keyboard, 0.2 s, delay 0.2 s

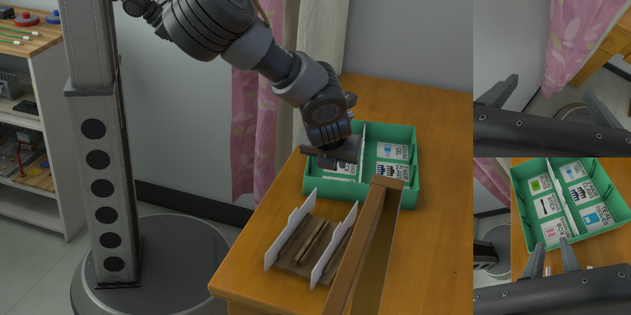R 199 654 996, 22 77 60, 94 0 -34, 26. L -139 695 1736, 77 64 2, 1 2 -100, 110. Base. Camera 1526, 0 54 84, 100 0 0

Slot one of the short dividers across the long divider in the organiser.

R> a26 r3 s36 e2
